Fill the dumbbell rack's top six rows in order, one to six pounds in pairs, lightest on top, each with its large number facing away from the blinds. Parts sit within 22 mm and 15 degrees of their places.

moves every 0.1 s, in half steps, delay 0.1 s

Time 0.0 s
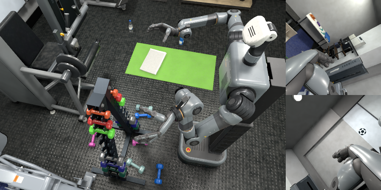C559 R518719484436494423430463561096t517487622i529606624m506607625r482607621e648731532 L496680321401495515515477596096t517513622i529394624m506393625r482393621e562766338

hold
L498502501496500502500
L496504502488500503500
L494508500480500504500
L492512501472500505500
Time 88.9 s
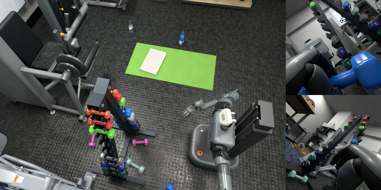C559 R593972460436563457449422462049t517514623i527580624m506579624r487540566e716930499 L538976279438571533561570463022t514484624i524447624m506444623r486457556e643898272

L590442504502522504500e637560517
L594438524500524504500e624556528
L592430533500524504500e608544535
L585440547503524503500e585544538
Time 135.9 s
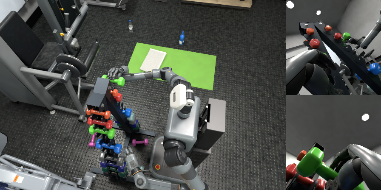C559 R438792457466493406482403514022t515522624i525560623m506561623r486562620e540813481 L468842338461563568528578444050t517486624i527420624m506420625r487460566e576825275

R463424526484516472500
R466424527484516472500 L502498499
R467428529482516473500
R468430526482514473500
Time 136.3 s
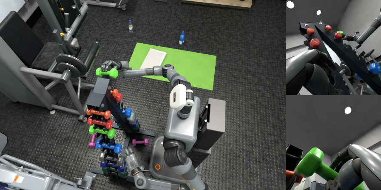C559 R429777463454491412464411528022t515522624i525560623m506561623r486562620e543809484 L468842337461562568528578444050t517486624i527420624m506420625r487460566e576825275

R471440523483514470500 L502500499
R474444520483512470500
R476456516481510471500
R480462515481508471500t507534489
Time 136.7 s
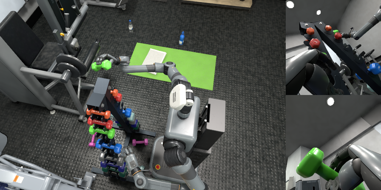C559 R422768468446491417451423541022t514523624i525560623m506561623r486563620e545806486 L468843338461563568528578444050t517486624i527420624m506420625r487460566e576825275

R483472511481508471500
R485474511481508471500
R487480510481506471500
R489480509481506471500
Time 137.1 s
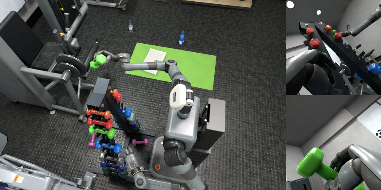C559 R417763472439492421438443554022t515523624i525560623m506562623r486563620e547802488 L468843338461563568528578444050t517486624i527420624m506420625r487460566e576825275

R489482509481506471500
R489480509481504471500
R490484506481504469500
R493486505481504469500
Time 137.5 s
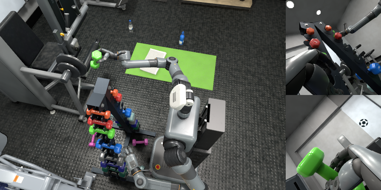C559 R414761475435494424430466563021t515523624i525561623m506562623r486563620e548796490 L468843338461563568528578444050t517486624i527420624m506420625r487460566e576825275

R496492502482504468500
R500494500483504470500
R503500497485502469500t508532489i499488496m500492497
R506504493485500469500
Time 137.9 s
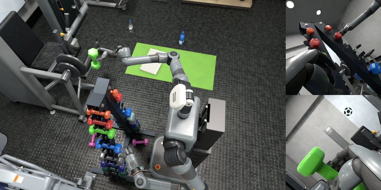C559 R412761476432500427427496568021t515525624i525562623m506563624r486564621e551780493 L468843338461563568528578444050t517486624i527420624m506420625r487460566e576825275

R510506492484500468500
R513512490484502468500
R515510489485502469500
R514514488484500468500
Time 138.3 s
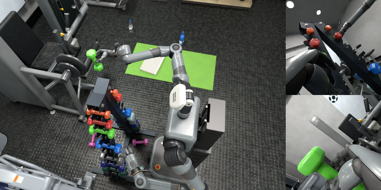C559 R413765474433507426429521567021t516525624i525563624m506564624r486564621e553764493 L468843337461562568528578444050t517486624i527420624m506420625r487460566e576825275

R513512484484498468500t506530490i499485495
R515514483486498467500
R515514483487498469500
R517516484486498467500
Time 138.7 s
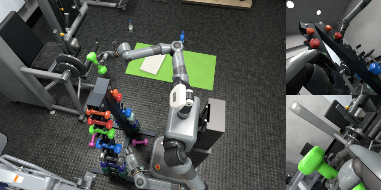C559 R415770472436514425435543563021t516526624i525564624m506564624r486565621e553762493 L468843338461563568528578444050t517486624i527420624m506420625r487460566e576825275

R520518481486498467500
R524520479488498466500t506528491i499483494m500489496r500494498
R528526480488496466500
R534528477491496467500
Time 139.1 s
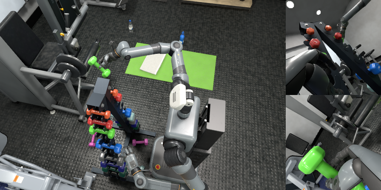C559 R419777468442523422450566556021t517527624i525565624m506565625r486565621e551761493 L468843338461563568528578444050t517486624i527420624m506420625r487460566e576825275

R538532476492496466500
R539532473492494466500
R542534472492494464500
R542536472494494464500t504526490m500488495
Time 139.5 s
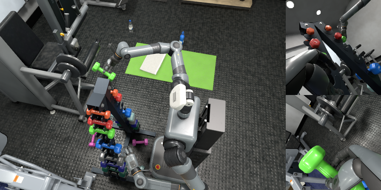C559 R426784463450530419465579551021t518528624i525566625m506565625r486565621e551761492 L468843338461563568528578444050t517486624i527420624m506420625r487460566e576825275

R542538472494492466500
R542538472492492466500
R543538473492494466500t502525491i498480493
R541536474494494466500
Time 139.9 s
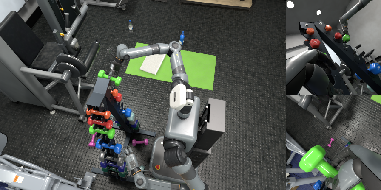C559 R436795457465537414487589544021t518529623i525567625m506566625r486565621e548763493 L468843338461563568528578444050t517486624i527420624m506420625r487460566e576825275

R539536473495494467500
R534530477495494472500
R525520483495496478500
R520512490498498484500
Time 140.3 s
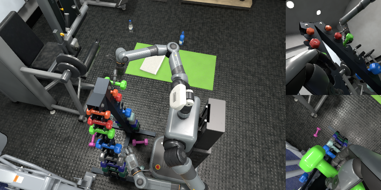C559 R444804451477540411506591540021t518529623i525567625m506566625r486565621e545765492 L468843337461563568528578444050t517486624i527420624m506420625r487460566e576825275

R513502495499498492500
Rt501524491
hold
R502494499
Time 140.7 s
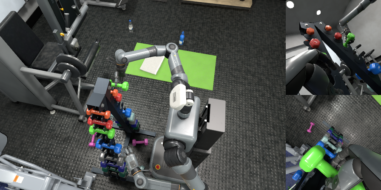C559 R446806451480541411511591539021t518529623i525567625m506566625r486565621e544766492 L468843338461563568528578444050t517486624i527420624m506420625r487460566e576825275

hold
Rt500524491
R504492498
hold
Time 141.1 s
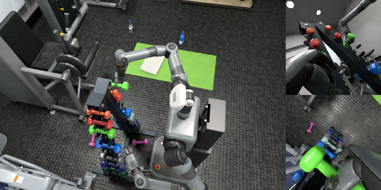C559 R446806450480541411511591539021t518529623i525567625m506566625r486565621e544766492 L468843338461563568528578444050t517486624i527420624m506420625r487460566e576825275

R503492497
hold
hold
Rt500524492i498479492m500487494
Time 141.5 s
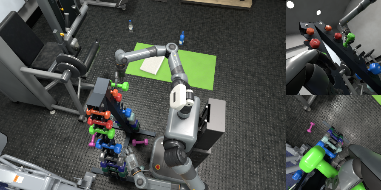C559 R446806450480541411511591539021t517529623i525567625m506566625r486565621e544766492 L468843338461563568528578444050t517486624i527420624m506420625r487460566e576825275

Rt501523492r499508500
Rr499512502
Rt502523492m500486494r499512502
Rt504522493i498480493r499512501
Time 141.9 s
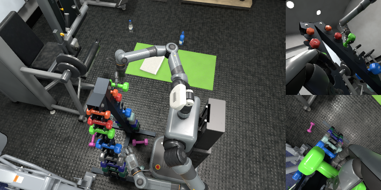C559 R446806450480541411511591539021t514529623i525567625m506568625r485574622e544766492 L468843338461563568528578444050t517486624i527420624m506420625r487460566e576825275

Rt506522493r499513501
Rr499513500
Rr499513499
Rr499513498
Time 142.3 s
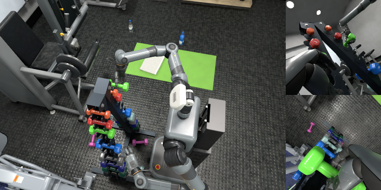C559 R446806450480541411511591539021t516530623i525567625m506568625r483592623e544766492 L468843338461563568528578444050t517486624i527420624m506420625r487460566e576825275

Rr499513498
Rt505522493r499513497
Rr499513496
hold
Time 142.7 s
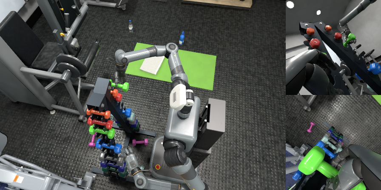C559 R446806450480541411511591539021t516530623i525567625m506568625r482606620e544766492 L468843338461563568528578444050t517486624i527420624m506420625r487460566e576825275

hold
R499496481
R495500463
R492502445
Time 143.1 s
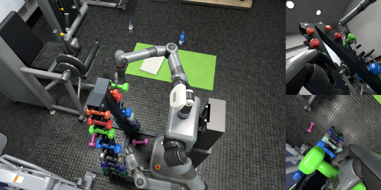C559 R445806448480540411511591539021t516530623i525567625m506568625r481613618e544766492 L468842338461563568528578444050t517486624i527420624m506420625r487460566e576825275

R490502439e474504496
R491502441499500498500
R493500451
R493502457
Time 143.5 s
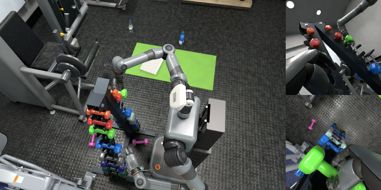C559 R442808434480541411512591539021t516530623i525567625m506568625r481613618e538768491 L468843337461562568528578444050t517486624i527420624m506420625r487460566e576825275

R493504462
R495508467
R497512473
R499516477r499512494
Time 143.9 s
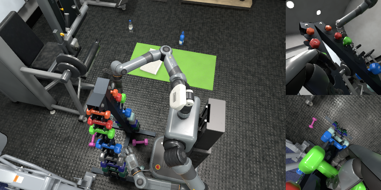C559 R441811429480541411512591540021t516530623i525567625m506568625r481616616e535770491 L468842338461563568528578444050t517486624i527420624m506420625r487460566e576825275

R498516479r499512494
R501518487500502500500r499511493
R501518493r499511492
R503508501r499511492
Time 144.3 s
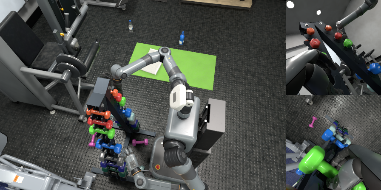C559 R440816425480541411512591539021t516530623i525567625m506568625r480631608e533773490 L468843337461562568528578444050t517486624i527420624m506420625r487460566e576825275

Rr499508493
hold
hold
Rt503483500i501508500m500508500r500503498
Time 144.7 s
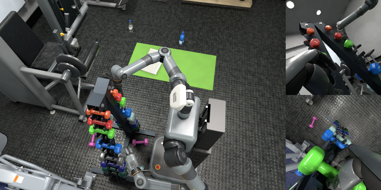C559 R440817425480541411511591539021t516529623i525567625m506567625r479638602e533773490 L468843337461562568528578444050t517486624i527420624m506420625r487460566e576825275

Rt507478500i501507500m500507499r500502499
Rt509474500i501507500r500502499
R502506499t501484499i501509500m500508500r500503498
Rt496498499i501509500m500509500r500503497
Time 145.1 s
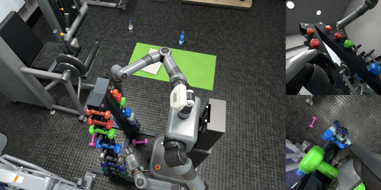C559 R440816425480541411511591539050t523507624i526574625m506574624r478641600e533773490 L469842337461562568528578444050t517486624i527420624m506420625r487460566e576825275

Rt494505500i501508500
Rt496506500i500503500
Rt498504501
hold
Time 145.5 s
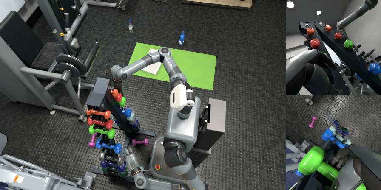C559 R440817425480541411512591539056t517510623i527582625m506583624r478644597e533773490 L469842337461562568528578444050t517486624i527420624m506420625r487460566e576825275

hold
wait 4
R498500501
hold
hold
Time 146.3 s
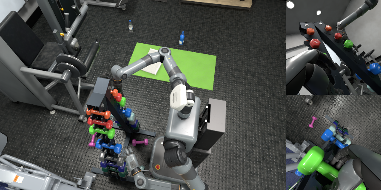C559 R440817425480541411512591539055t517511624i527582625m506583624r478644597e533773490 L469842337461562568528578444050t517486624i527420624m506420625r487460566e576825275

hold
Lt500501500i500499501
Lt500506500i501492501m500496500r500501505
Lt500515501i501487502m500487501r500498526
Lt500522499i502479499m500479500r498471550
Lt500520497i502482497m500478499r496443548
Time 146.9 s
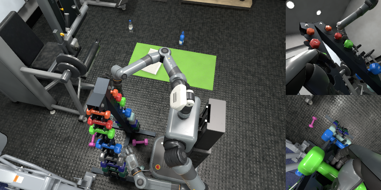C559 R440817425480541411512591539055t517511624i527582625m506583624r478644597e533773490 L469842337461562568528578444078t516501625i528405626m506408626r487457595e576825275

Lr495444527
Lr497464505
Lr498484498
Lr499490498
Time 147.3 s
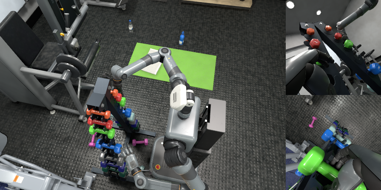C559 R440817425480541411512591539055t517511624i527582625m506583624r478644597e533773490 L469842337461562568528578444096t516512622i529394623m506394625r483401622e576825275

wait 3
Lr500499500
hold
hold
R504492520t500504500i500496500m500496500r504461523 L497500499502500499500t500488502i499510502m500505500r500505500
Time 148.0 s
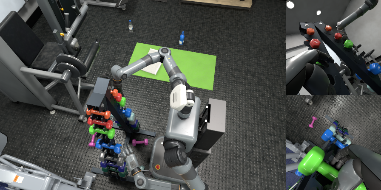C559 R440817425480541411512591539055t517511624i527582625m506583624r478644597e533773490 L469842337461562568528578444096t516513621i529394623m506393624r482393621e576825275

R510486544t500505500i500495500m500495500r505453524 L496500500504502498500t500483502i499515502m500510500r501511500
R515482567i500495500r504459516 L494498500506502498500t500482502i498516501m500512500r501512500
R519484581501498502500t500501500i500499500m500500501r502481503 L492498501506502498500t500486500i499512500m500512500r501512500
R522496588501498508500t500507499i500496500m500498500r501487501 L491500499507504497500t500487500i499511500m500512500r501512500
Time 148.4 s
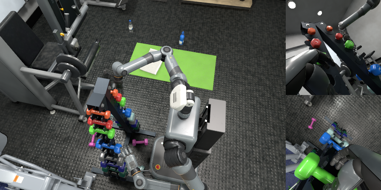C559 R442814436480541411512591539046t517515624i526577625m506578624r483598621e539770492 L467842337462561570529579446072t516496624i527410625m506404624r483404621e574827275

R523510581502496516500t500501500i500499500r500498500 L488500498508504499500t500494500i499511500m500512500r501512500
R519528551506494524500t500503499i500497499r500495500 L488500498508504499500t500494500i500504500m500512500r501512500
R513540521509494531500t501511498i499493499m500495499r501492500 L487500499509504496500i500504500m500505500r500505500
R510548504510494535500t500499500i500501500m500499500r501486500 L484500498511504495500m500505500r500505500
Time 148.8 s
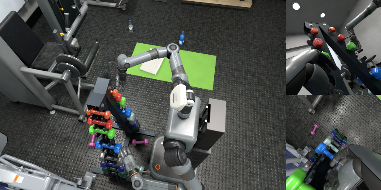C559 R447818449477540411497591542040t517519623i526574624m506576624r484590621e550767493 L465842337466557575528582450050t517486624i527421625m506419625r484419621e570829275

R510550502508494536500r501488500 L484500498511504495500t500498500i500503500m500501500
R510550502508492536500 L485500500512504497500t501489499i499508499m500504500
R510550504508492536500 L485500500512504497500t500499500i500502500m500501500
R510550504508494536500 L484500498513504495500i500498500m500501500
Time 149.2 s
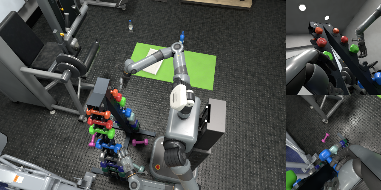C559 R448828450472539413471584547041t517518623i526576624m506575624r485577621e558765493 L462842337470551580529585457038t517479623i526426624m506422625r485422621e565832275

R510550504508494536500 L484498498513504495500
R510548502508494536500 L484500498511504495500i500498500
R510548502508494536500 L485500500511506495500
R510550504508494536500 L485500500511506495500
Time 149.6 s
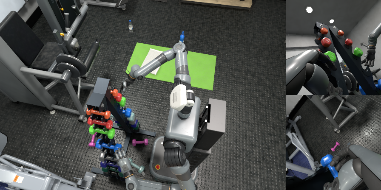C559 R450839451466537413448570550042t517517624i526576624m506576624r485576621e561767493 L459842337474545586531588464043t516483624i526423625m506423625r485422621e560834276

R509550505508494536500 L482500499512504497500
R508550503508492536500 L484500498512504497500
R509550501508492534500e525576498 L485498500512504497500e488506503
R510550504508494536500e534592492 L485496500512506497500e475512508
